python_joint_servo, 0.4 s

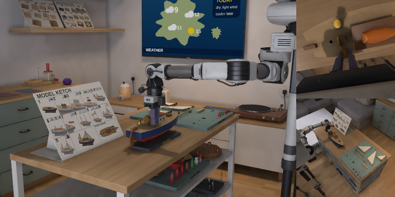R joints -88 96 94 92 84 86 -6, 648 367 124, -1 0 -100, 3 -100 0, 16. Torso joints 636. Base. Camera -153 1639 521, 54 -82 -19, -84 -55 0
arm.servo_j([-1.531, 1.672, 1.642, 1.607, 1.474, 1.507, -0.100])
arm.gripper.move(0.016)
torso.move(0.636)
base.move(0.000, 0.000, 0.000)

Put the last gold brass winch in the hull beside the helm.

arm.servo_j([-1.529, 1.659, 1.656, 1.607, 1.488, 1.494, -0.100])
arm.gripper.move(0.000)
